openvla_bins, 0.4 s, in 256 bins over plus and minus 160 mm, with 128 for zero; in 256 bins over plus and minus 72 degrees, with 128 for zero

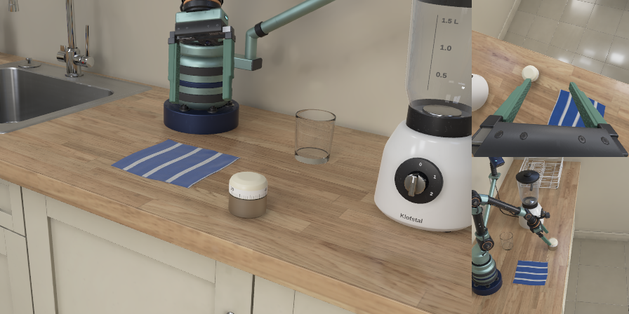R -58 -103 969, -1 99 -13, -96 3 29, 80. Camera 436, 4 -93 -36

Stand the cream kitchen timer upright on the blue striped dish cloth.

174 172 131 118 97 125 255
